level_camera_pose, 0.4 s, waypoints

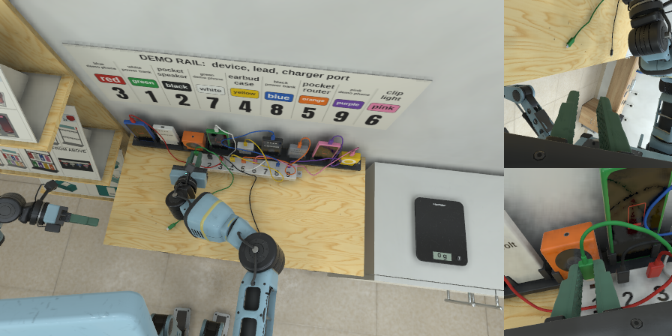R -191 1037 370, 11 44 89, 99 0 -12, 15. L -463 948 133, 85 51 -11, 50 -86 -6, 22. Base. Camera 1123, 0 95 30, 100 0 0
R452759342511544589599500488015 L384737283585551489550414494022 B500500500

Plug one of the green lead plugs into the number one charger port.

R452764343511544589599500488000
